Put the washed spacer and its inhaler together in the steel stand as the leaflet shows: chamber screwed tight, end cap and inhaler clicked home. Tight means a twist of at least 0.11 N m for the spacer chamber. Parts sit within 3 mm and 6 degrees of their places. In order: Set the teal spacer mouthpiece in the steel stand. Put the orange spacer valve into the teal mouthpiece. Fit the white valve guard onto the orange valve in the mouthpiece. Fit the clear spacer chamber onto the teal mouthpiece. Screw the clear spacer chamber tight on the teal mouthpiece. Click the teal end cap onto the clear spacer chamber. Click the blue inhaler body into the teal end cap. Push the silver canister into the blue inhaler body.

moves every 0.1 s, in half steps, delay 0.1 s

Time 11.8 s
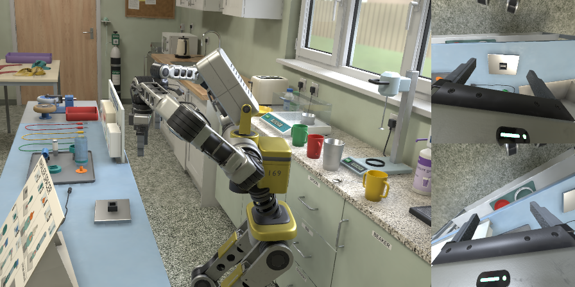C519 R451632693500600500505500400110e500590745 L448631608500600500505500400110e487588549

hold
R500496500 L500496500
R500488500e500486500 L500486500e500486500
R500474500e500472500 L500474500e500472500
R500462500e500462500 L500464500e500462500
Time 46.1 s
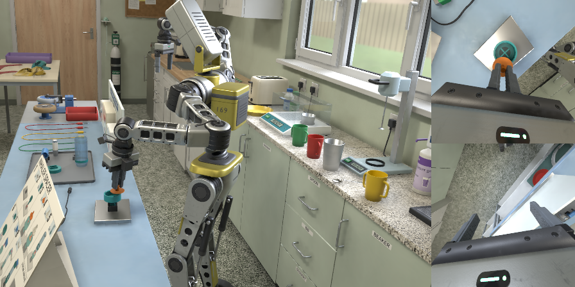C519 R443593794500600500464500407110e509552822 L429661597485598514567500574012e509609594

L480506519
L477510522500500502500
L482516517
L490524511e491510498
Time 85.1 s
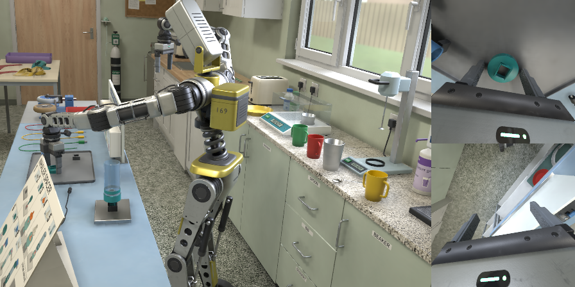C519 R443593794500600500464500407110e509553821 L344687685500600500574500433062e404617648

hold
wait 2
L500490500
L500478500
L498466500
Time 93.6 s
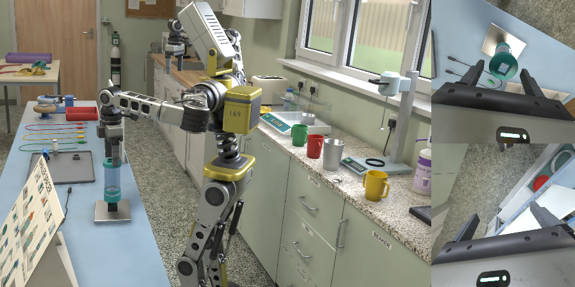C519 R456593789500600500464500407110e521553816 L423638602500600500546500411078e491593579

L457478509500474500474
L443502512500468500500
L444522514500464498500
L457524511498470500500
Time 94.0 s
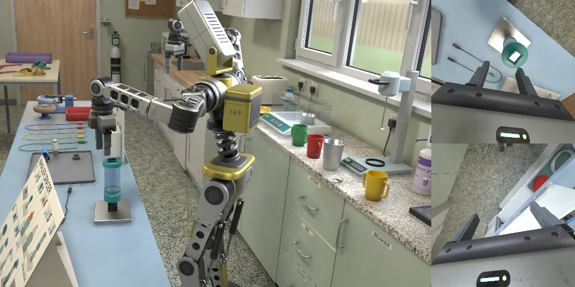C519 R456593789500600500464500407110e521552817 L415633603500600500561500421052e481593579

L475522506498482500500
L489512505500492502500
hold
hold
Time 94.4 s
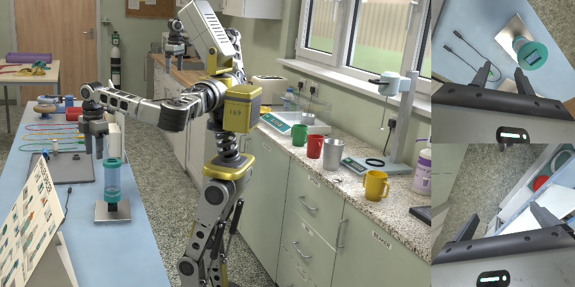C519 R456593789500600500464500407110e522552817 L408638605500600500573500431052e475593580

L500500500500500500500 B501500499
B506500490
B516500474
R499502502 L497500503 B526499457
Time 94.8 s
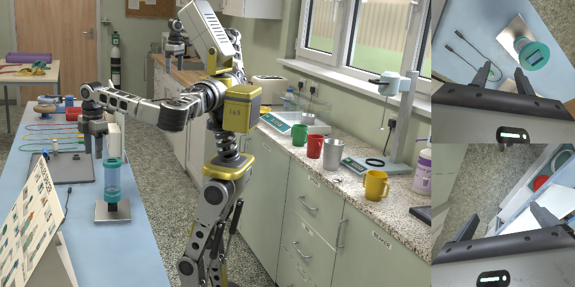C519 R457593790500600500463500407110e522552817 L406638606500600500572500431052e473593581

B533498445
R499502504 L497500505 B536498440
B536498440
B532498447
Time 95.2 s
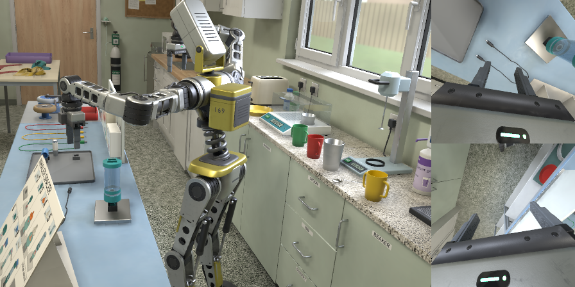C519 R459593805500600500449500414110e528553821 L380638632500600500560500420052e442593595

B524499459
B514500476
L503500495
R501498496 L502500493
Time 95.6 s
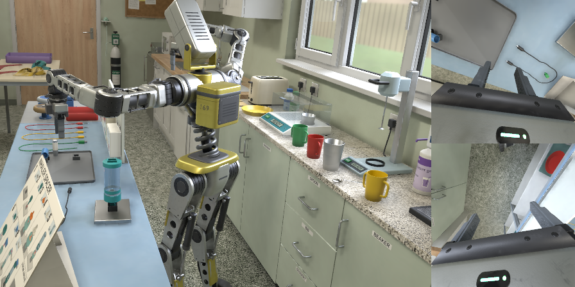C519 R463594817500600500438500422110e533553824 L362638656500600500549499413052e419593611

L503500495
R498500500
hold
hold
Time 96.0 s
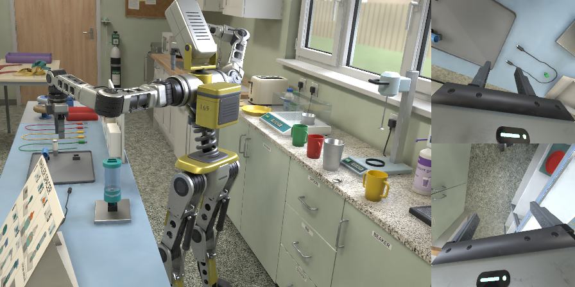C519 R463593816500600500438500421110e533552823 L363638654500600500550500413052e420593610

hold
L494504510500494500500
L485512524500486500500
L472522544500474500500
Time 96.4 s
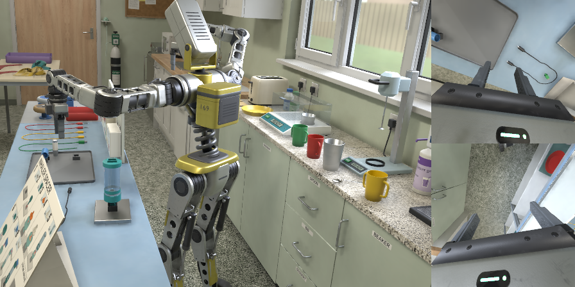C519 R463593816500600500438500421110e533552823 L362638656500600500553500415052e419593611

L462530563500462500500
L454536579500454500500
L449540587500450500500
L446542590500446500500
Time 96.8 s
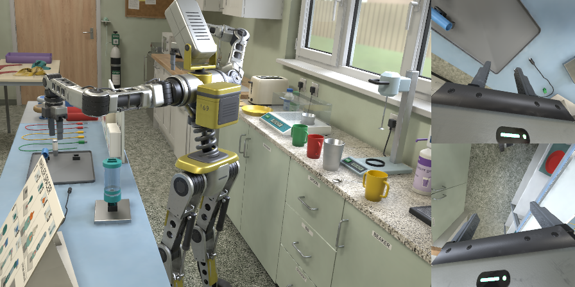C519 R463593816500600500438500421110e533552823 L353645671501600500575500434052e407595619

L444542590500446502500
L446542590500446502500
L446542590500446500500
L446542590500446502500e451518593
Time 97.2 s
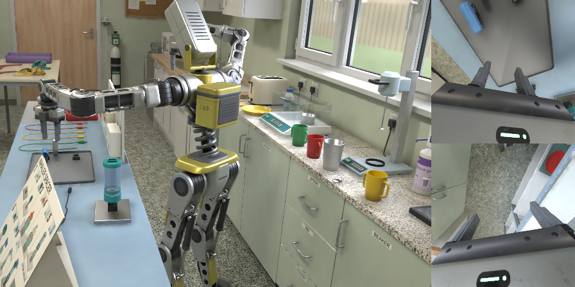C519 R463593816500600500438500421110e533552823 L341655691501600500596499471052e391601635

L446540590500444502500
L447536585500446502500
L451536578500450502500
L462530561500462502500
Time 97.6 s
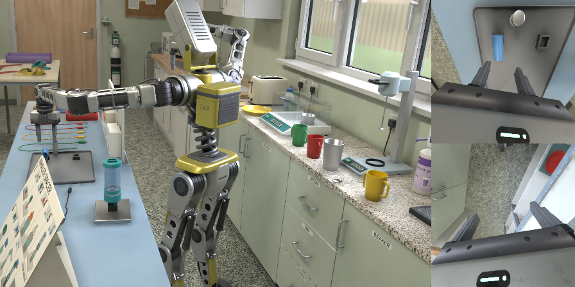C519 R463593816500600500438500421110e533552823 L329664710501600500599499511052e382605657

L472520544500474502500
L482510525500484502500
L491504513
L495502505
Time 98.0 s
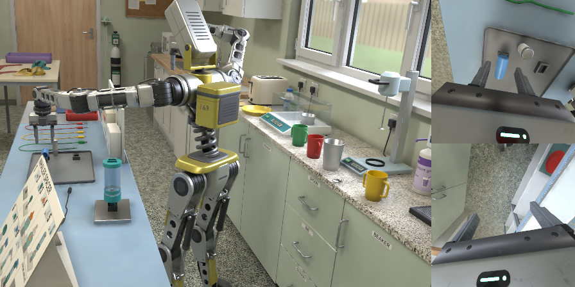C519 R463593816500600500438500421110e533552823 L324668718500600500596500529052e380608672

hold
hold
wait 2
L501506498
L501514496
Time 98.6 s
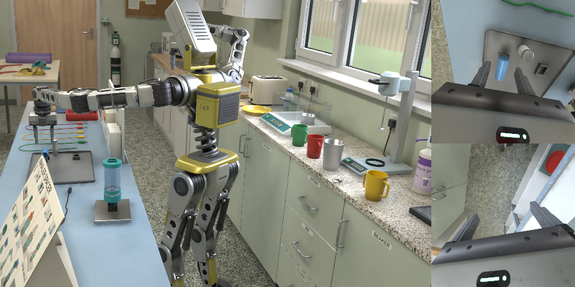C519 R463593816500600500438500421110e533552823 L323668719500600500596500529052e379608674

L501526496498498500500
L501536496
L501540498
L501536498
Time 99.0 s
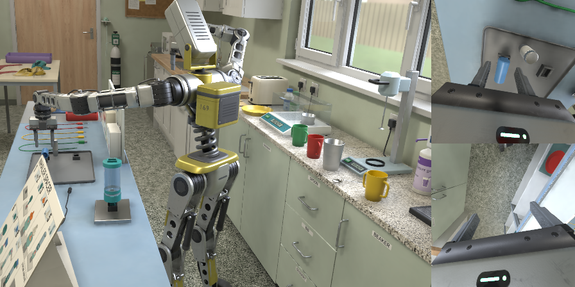C519 R463593816500600500438500421110e533552823 L324673718500600499595500530052e380610674

L500528500
L500518500
hold
hold
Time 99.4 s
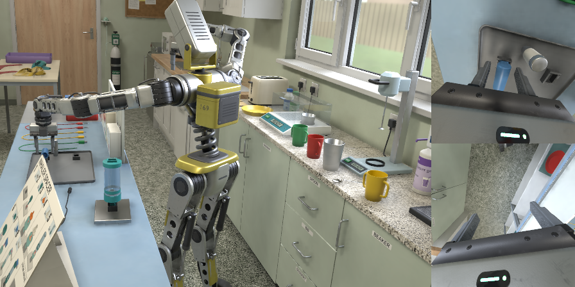C519 R463593816500600500438500421110e533552823 L324680718500600500596500530052e380613675

L500500500500500500464
L500500500
hold
hold
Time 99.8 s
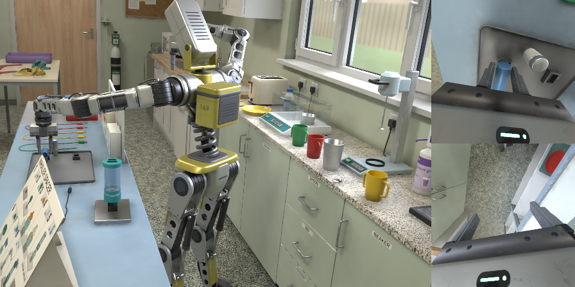C519 R463593816500600500438500421110e533552823 L324680718500600500596500530028e380613675

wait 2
L500492500
L500482500
L500468500
L500456500
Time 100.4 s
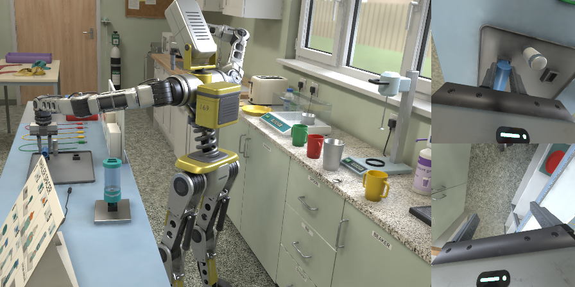C519 R463593816500600500438500421110e533552823 L324678718500600499595500530028e380612674

L500450500
L500452500
L500464500
L500478500
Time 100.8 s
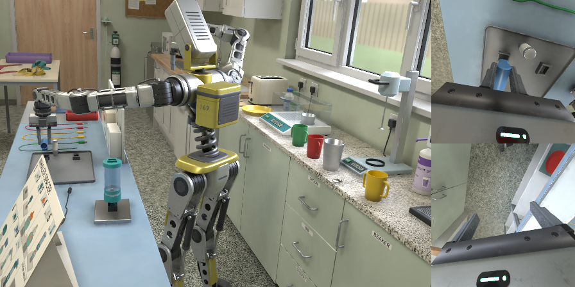C519 R463593816500600500438500421110e533552823 L324668718500600500596501530028e380608672

L500490500
hold
hold
B500500501
B500500506
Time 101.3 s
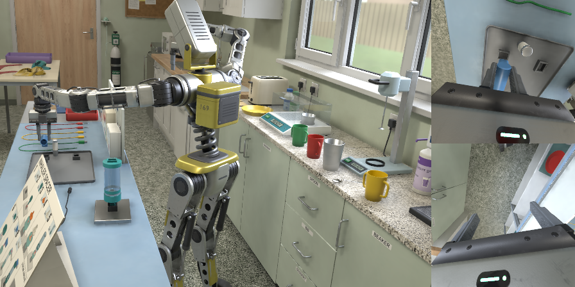C519 R463593816500600500438500421110e533552823 L324665718500600500596500530028e379607672

B500500517
B500500529
R498500499 L499502496 B500500541
B500500551
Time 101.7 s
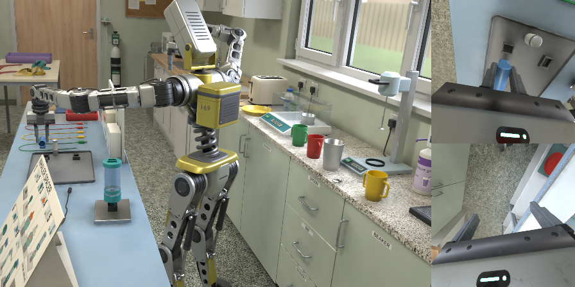C519 R458593815500600500442500419110e528552825 L324665709500600499594500534028e382607666

L500500498 B500500559
B500500565
R500500498 L500500498 B500500570
L500500498500498500500 B500500574
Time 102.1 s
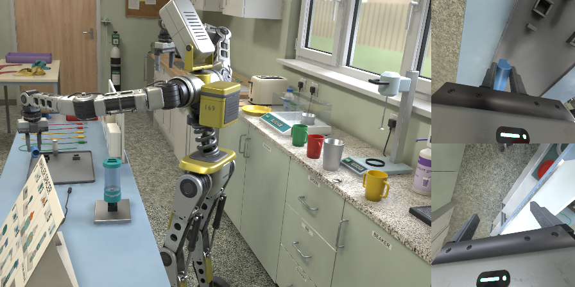C519 R440593806500600500457500410110e507552829 L327665678500600499586500550028e392607646

B500500575
L502500500 B500500574
B500500571
B500500567
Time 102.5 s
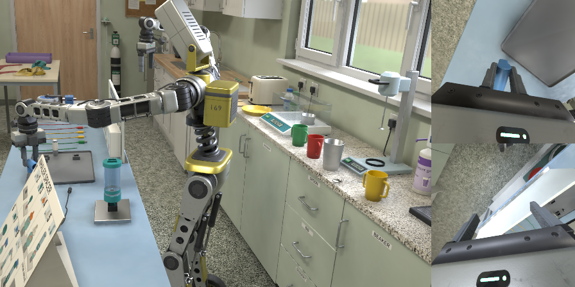C519 R420593790500600500479500402110e480552828 L340665640500600500572500570028e410607623

B500500560
B500500551
R500500502 L499500502 B500500541
B500500531
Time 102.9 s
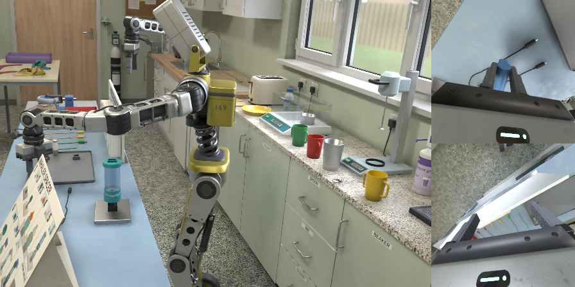C519 R407593774500600500498500400110e459552822 L357665611500600500558500582028e429607608

L499498502 B500500519
R500500502 L499498502 B500500508
L499500502500502500500
R500500502
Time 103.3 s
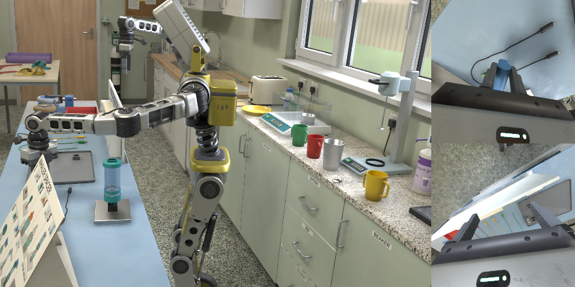C519 R403593768500600500505500400110e452552820 L363665603500600500552500585028e435607604

L500500500
hold
hold
L505488503500502500500
L512474507500506500500
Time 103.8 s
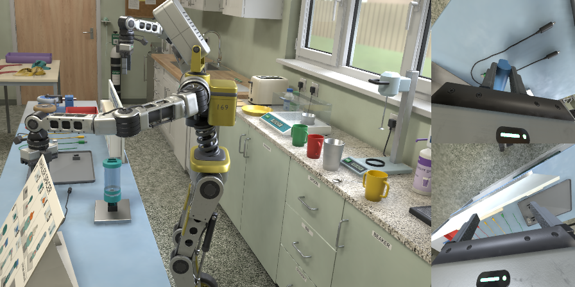C519 R404593768500600500505500400110e452552820 L363665603500600500553500585028e435607605

L524454513500512500500
L536438520500518500500
L551424522500522500500
L563418523502524500500
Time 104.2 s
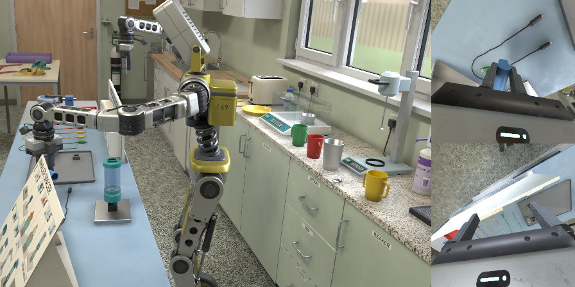C519 R403593768500600500505500400110e452552820 L368656606500600499560501580028e440603600

L576422522501524498500
L586428522501524498500
L591436519501524498500
L596442513501524498500
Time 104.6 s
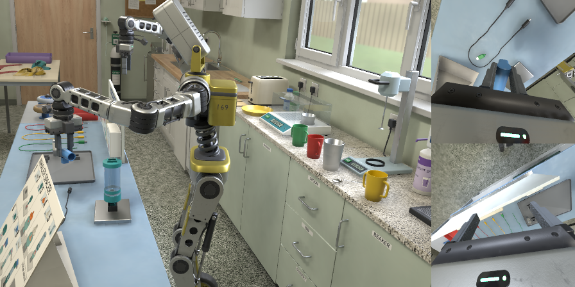C519 R403593768500600500505500400110e452552820 L384638611499600499574501567028e452598591

L600450506501526498500
L603458501500526500500
L605470491500528500500
L604478480501530498500
